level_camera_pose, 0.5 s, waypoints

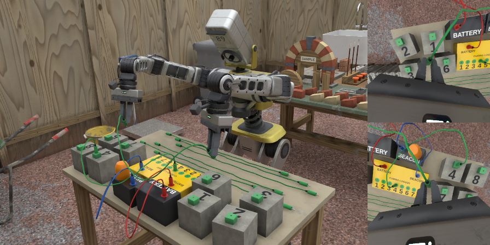R -253 462 1296, -14 96 -23, -95 -6 32, 12. L 62 462 975, -15 98 -12, -41 5 91, 13. Base. Camera 724, -2 35 94, 100 5 0
R437615574486596477405494532012 L516616494485598488459505591013 B500500500

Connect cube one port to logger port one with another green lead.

R473621543481589459408499540000 L511621494473595484451501587000
